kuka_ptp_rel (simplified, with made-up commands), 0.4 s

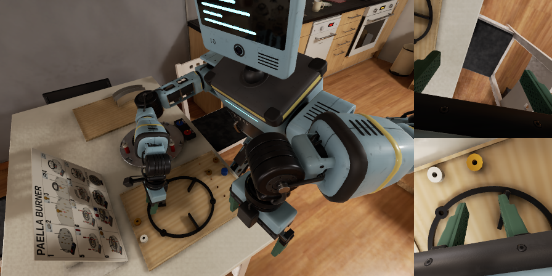R joints 112 11 -89 83 65 -87 -97, 582 -15 79, 28 -6 -96, -18 -98 0, 42. L joints 7 134 37 100 130 -88 32, 465 336 354, 0 0 -100, 0 100 0, 110. Torso joints 357. Base. Camera 666 440 815, -44 -57 -70, -79 62 -1

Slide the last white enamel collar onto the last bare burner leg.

R: PTP_REL {A1 -1.32, A2 -14.17, A3 -1.23, A4 -23.85, A5 -4.02, A6 6.65, A7 -7.67}
L: PTP_REL {A1 0.01, A2 0.08, A3 0.04, A4 0.02, A5 0.04, A6 0.01, A7 0.07}
